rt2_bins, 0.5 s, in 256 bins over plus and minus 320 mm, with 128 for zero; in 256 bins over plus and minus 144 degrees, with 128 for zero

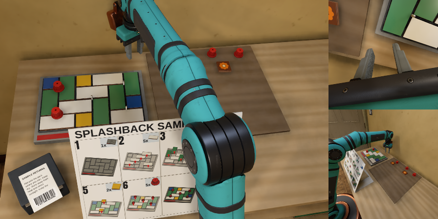R 897 26 108, 0 0 -100, -37 93 0, 36. Base. Camera 111 231 884, 54 -24 -81, -32 -95 6

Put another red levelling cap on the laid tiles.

0 130 100 128 128 128 161 172 128 128 128
